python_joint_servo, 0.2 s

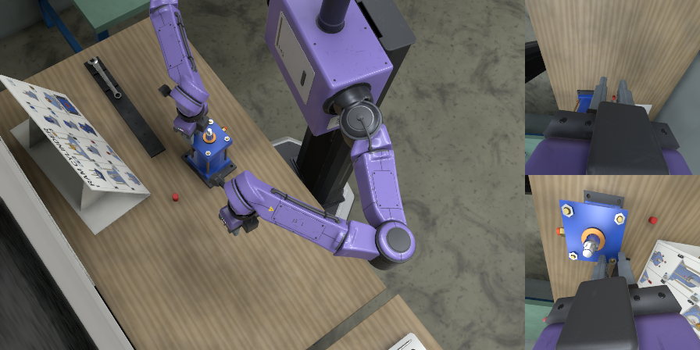R joints 93 21 81 107 -60 -98 -13, 406 5 173, 0 0 -100, 79 62 0, 22. L joints 70 80 120 125 -44 -124 -172, 402 320 261, 0 0 -100, 98 17 0, 22. Torso joints 826. Base. Camera 667 755 1688, -24 -34 -91, -91 40 9
right.servo_j([1.625, 0.368, 1.410, 1.864, -1.040, -1.704, -0.226])
right.gripper.move(0.022)
left.servo_j([1.222, 1.403, 2.090, 2.185, -0.761, -2.173, -3.007])
left.gripper.move(0.022)
torso.move(0.826)
base.move(0.000, 0.000, 0.000)

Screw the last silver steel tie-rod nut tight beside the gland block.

right.servo_j([1.523, 0.377, 1.495, 1.867, -1.080, -1.807, -0.816])
left.servo_j([1.211, 1.406, 2.088, 2.188, -0.778, -2.157, -3.018])
torso.move(0.830)
